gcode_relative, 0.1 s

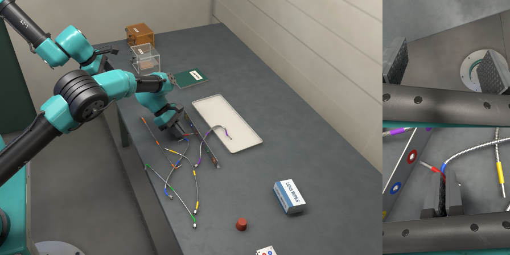R 726 23 35, 48 -50 -72, -72 -69 0, 4. L 499 217 194, 48 0 -88, -36 -91 -20, 94. Camera 429 -876 953, 26 68 -69, 95 -32 4

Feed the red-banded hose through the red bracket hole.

T1 G91 G1 X0.0 Y0.0 Z0.0 A0.0 B0.0 C0.0 S0.0
